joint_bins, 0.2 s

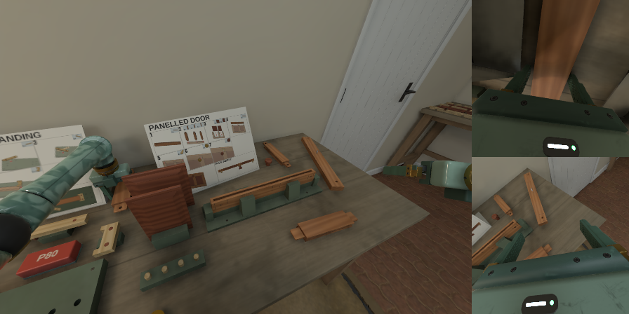R joints -5 71 35 135 82 -96 73, 464 -445 240, 77 -17 -62, -22 -98 -1, 110. L joints 70 40 -45 52 96 -115 62, 599 447 18, 0 0 -100, 39 -92 0, 74. Torso joints 280. Base. Head 0 36. Camera 177 0 501, 81 0 -59, 0 -100 0

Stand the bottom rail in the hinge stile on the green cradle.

128 128 128 128 128 128 128 255 128 127 128 126 127 129 127 111 128 128 128 128 128 128
